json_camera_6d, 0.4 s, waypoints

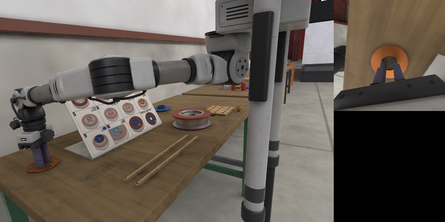R -426 175 673, 5 97 25, 4 -25 97, 19. Base. Camera 324, -7 -96 -25
{"arm": {"position": [-0.426, 0.175, 0.673], "rotation": [-0.998, 0.041, 0.051, 0.039, -0.252, 0.967], "gripper": 0.019}, "base": [0.000, 0.000, 0.000]}

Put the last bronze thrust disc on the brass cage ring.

{"arm": {"position": [-0.412, 0.146, 0.649], "rotation": [-0.998, 0.045, 0.052, 0.039, -0.251, 0.967], "gripper": 0.022}, "base": [0.000, 0.000, 0.000]}
